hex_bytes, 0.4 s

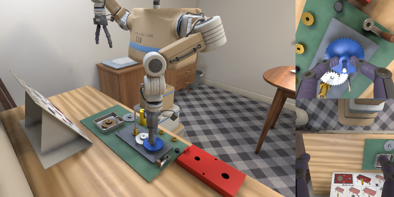R -251 184 1021, 0 100 0, 68 0 -73, 126, tips 0 -74 146, 0 74 147. L 21 465 531, 0 100 1, -23 1 -97, 16, tips 0 16 145, 0 -16 146. Base. Camera 522, 0 47 88, 100 0 0

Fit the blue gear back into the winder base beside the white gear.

800800800800800800000800800800800800800800800800800800800D0B8008CC8418006E4862800800800
